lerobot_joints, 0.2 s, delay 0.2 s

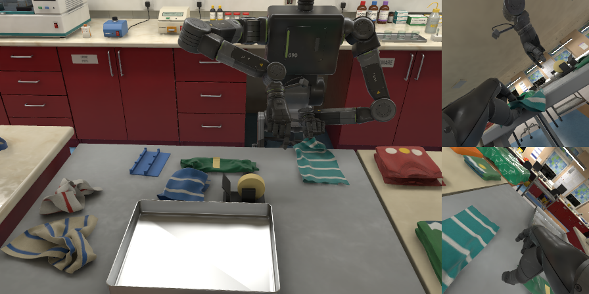R joints 105 38 -118 121 41 -63 94, 470 -108 901, 9 1 -100, 99 13 9, 51, tips 15 2 124, 15 92 126, 5 44 74, -10 40 67, -21 39 59. L joints 32 21 -108 108 -75 -105 98, 332 21 813, 88 0 -47, -47 0 -88, 0, tips 15 -39 123, 16 -54 125, 7 -45 63, -10 -42 56, -22 -42 51. Torso joints 279. Base. Camera 1579 -262 1520, -86 -4 -51, -5 100 0
{"right_j1.pos": 104.5, "right_j2.pos": 38.2, "right_j3.pos": -117.8, "right_j4.pos": 121.3, "right_j5.pos": 40.9, "right_j6.pos": -63.1, "right_j7.pos": 94.1, "right_grip.pos": 53, "right_thumb_x.pos": 14.8, "right_thumb_y.pos": 1.9, "right_thumb_z.pos": 124.5, "right_index_x.pos": 15.0, "right_index_y.pos": 92.3, "right_index_z.pos": 125.7, "right_middle_x.pos": 5.5, "right_middle_y.pos": 43.6, "right_middle_z.pos": 74.1, "right_ring_x.pos": -9.9, "right_ring_y.pos": 39.9, "right_ring_z.pos": 66.5, "right_little_x.pos": -20.7, "right_little_y.pos": 39.1, "right_little_z.pos": 59.4, "left_j1.pos": 32.4, "left_j2.pos": 21.3, "left_j3.pos": -107.6, "left_j4.pos": 108.4, "left_j5.pos": -74.7, "left_j6.pos": -105.1, "left_j7.pos": 97.8, "left_grip.pos": 0, "left_thumb_x.pos": 15.2, "left_thumb_y.pos": -38.8, "left_thumb_z.pos": 123.2, "left_index_x.pos": 16.4, "left_index_y.pos": -53.9, "left_index_z.pos": 124.7, "left_middle_x.pos": 6.6, "left_middle_y.pos": -45.1, "left_middle_z.pos": 62.9, "left_ring_x.pos": -10.5, "left_ring_y.pos": -42.5, "left_ring_z.pos": 56.1, "left_little_x.pos": -22.0, "left_little_y.pos": -42.1, "left_little_z.pos": 51.1, "t1.pos": 278.6, "forward.pos": 0.0, "left.pos": 0.0, "turn_left.pos": 0.0}

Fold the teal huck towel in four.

{"right_j1.pos": 100.5, "right_j2.pos": 25.2, "right_j3.pos": -114.6, "right_j4.pos": 114.5, "right_j5.pos": 45.4, "right_j6.pos": -69.8, "right_j7.pos": 100.8, "right_grip.pos": 50, "right_thumb_x.pos": 14.8, "right_thumb_y.pos": 2.8, "right_thumb_z.pos": 124.5, "right_index_x.pos": 15.0, "right_index_y.pos": 91.1, "right_index_z.pos": 125.7, "right_middle_x.pos": 6.6, "right_middle_y.pos": 43.6, "right_middle_z.pos": 74.1, "right_ring_x.pos": -9.9, "right_ring_y.pos": 39.9, "right_ring_z.pos": 65.5, "right_little_x.pos": -20.4, "right_little_y.pos": 39.2, "right_little_z.pos": 59.3, "left_j1.pos": 32.6, "left_j2.pos": 21.3, "left_j3.pos": -107.6, "left_j4.pos": 108.8, "left_j5.pos": -74.7, "left_j6.pos": -105.2, "left_j7.pos": 97.5, "left_grip.pos": 0, "left_thumb_x.pos": 16.1, "left_thumb_y.pos": -50.3, "left_thumb_z.pos": 119.1, "left_index_x.pos": 18.3, "left_index_y.pos": -42.0, "left_index_z.pos": 119.6, "left_middle_x.pos": 6.5, "left_middle_y.pos": -45.0, "left_middle_z.pos": 62.7, "left_ring_x.pos": -9.8, "left_ring_y.pos": -42.3, "left_ring_z.pos": 56.1, "left_little_x.pos": -21.3, "left_little_y.pos": -41.4, "left_little_z.pos": 51.4, "t1.pos": 276.5, "forward.pos": 0.0, "left.pos": 0.0, "turn_left.pos": 0.0}
